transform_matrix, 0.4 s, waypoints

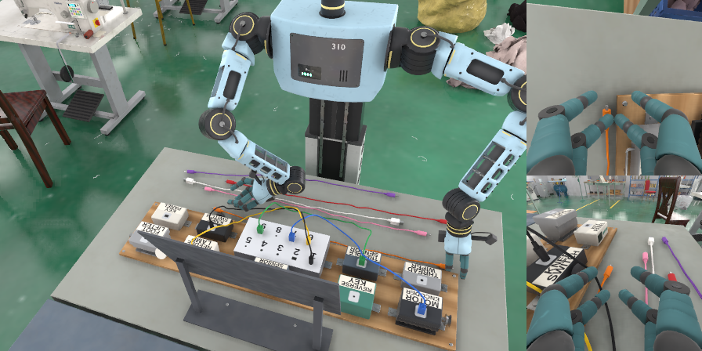R 289 -249 55, 22 -88 -42, -97 -24 0, 43, tips 18 -30 131, 19 29 131, -19 14 131, -19 -14 131. L 341 447 34, 14 18 -97, 99 0 14, 44, tips 19 30 131, 19 -30 131, -19 -8 131, -19 8 131. Base. Camera 1119 225 1085, -65 -29 -70, -33 94 -7
right matrix: 0.103 -0.970 0.221 0.289 -0.402 -0.244 -0.883 -0.249 0.910 0.003 -0.415 0.055; gripper: 0.043; thumb: 0.018 -0.030 0.131; index: 0.019 0.029 0.131; middle: -0.019 0.014 0.131; ring: -0.019 -0.014 0.131
left matrix: -0.024 0.990 0.139 0.341 0.984 -0.001 0.176 0.447 0.174 0.141 -0.974 0.034; gripper: 0.044; thumb: 0.019 0.030 0.131; index: 0.019 -0.030 0.131; middle: -0.019 -0.008 0.131; ring: -0.019 0.008 0.131
base: 0.000 0.000 0.000

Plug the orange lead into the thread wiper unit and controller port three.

right matrix: 0.103 -0.970 0.220 0.289 -0.402 -0.243 -0.882 -0.249 0.910 0.002 -0.415 0.055
left matrix: -0.024 0.990 0.140 0.341 0.984 -0.001 0.176 0.447 0.174 0.142 -0.974 0.030; index: 0.019 -0.030 0.132
